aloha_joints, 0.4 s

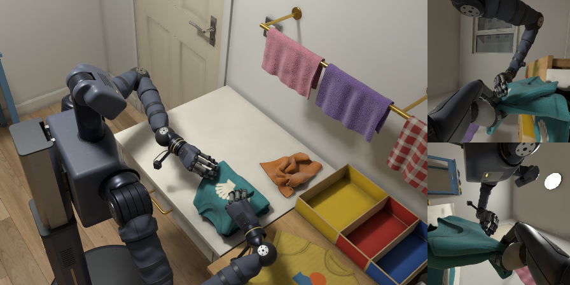R joints -2 43 17 107 141 -81 -115, 415 -252 959, 53 79 -29, -51 58 63, 3, tips 15 33 125, 17 52 126, 4 51 126, -13 48 122, -28 49 109. L joints 79 32 -100 130 -28 -25 53, 394 -128 957, 64 -64 -42, 41 75 -52, 3, tips 16 -36 125, 21 -55 127, 4 -54 126, -13 -48 122, -28 -49 110. Torso joints 595. Base. Camera -176 -990 2095, 40 60 -69, 86 -50 6
[1.373, 0.562, -1.748, 2.266, -0.487, -0.441, 0.933, 0.03, 0.016, -0.036, 0.125, 0.021, -0.055, 0.127, 0.004, -0.054, 0.126, -0.013, -0.048, 0.122, -0.028, -0.049, 0.110, -0.028, 0.747, 0.297, 1.869, 2.456, -1.413, -2.008, 0.04, 0.015, 0.033, 0.125, 0.017, 0.052, 0.126, 0.004, 0.051, 0.126, -0.013, 0.048, 0.122, -0.028, 0.049, 0.109, 0.595, 0.000, 0.000, 0.000]

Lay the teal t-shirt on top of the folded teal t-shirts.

[1.303, 0.589, -1.689, 2.165, -0.525, -0.313, 0.994, 0.00, 0.017, -0.059, 0.116, 0.020, -0.040, 0.121, 0.005, -0.046, 0.122, -0.013, -0.048, 0.122, -0.027, -0.049, 0.110, 0.068, 0.756, 0.182, 1.770, 2.429, -1.397, -2.002, 0.00, 0.017, 0.058, 0.116, 0.019, 0.036, 0.120, 0.005, 0.044, 0.123, -0.012, 0.048, 0.122, -0.028, 0.049, 0.109, 0.595, 0.000, 0.000, 0.000]
